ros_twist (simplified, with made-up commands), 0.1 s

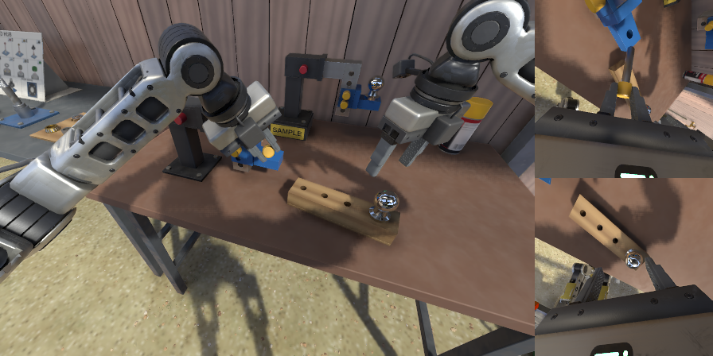R 415 -266 184, 12 7 -99, 29 -96 -3, 72. L 475 -46 188, 32 -46 -83, 20 -82 53, 23. Base. Camera 124 -9 419, 76 -8 -65, -11 -99 0

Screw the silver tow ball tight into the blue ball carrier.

right_twist: {linear: {x: -0.025, y: -0.051, z: -0.050}, angular: {x: -0.13, y: 0.33, z: -0.09}}
right_gripper: {position: 0.072}
left_twist: {linear: {x: 0.035, y: 0.069, z: 0.001}, angular: {x: 0.39, y: -0.58, z: -0.26}}
left_gripper: {position: 0.000}
cmd_vel: {linear: {x: 0.000, y: 0.000}, angular: {z: 0.00}}
